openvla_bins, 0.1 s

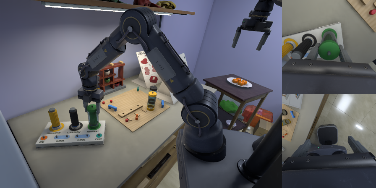R 530 -239 728, -8 86 50, 99 14 -7, 110. L -250 85 746, -9 86 50, 98 17 -11, 53. Base. Camera 603, 8 -86 -50

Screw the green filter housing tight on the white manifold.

128 128 128 128 128 128 255 128 128 128 128 132 131 114 128 128 128
